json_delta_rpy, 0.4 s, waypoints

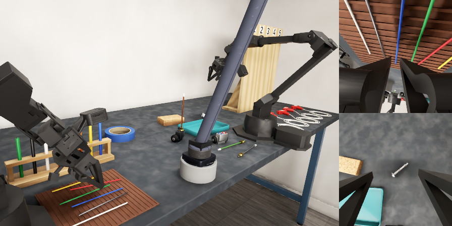R 320 -470 1001, 54 4 -84, 7 -100 -1, 66. L 69 260 840, -17 -56 -81, 98 -5 -18, 13. Camera -379 484 1140, 70 -67 -26, -68 -73 5

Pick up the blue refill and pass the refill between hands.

{"right": {"position": {"x": -0.1, "y": 0.2, "z": -0.2}}, "left": {"position": {"x": -0.7, "y": 1.3, "z": -20.5}, "rotation": {"roll": 0.4, "pitch": -0.1, "yaw": 0.1}}}
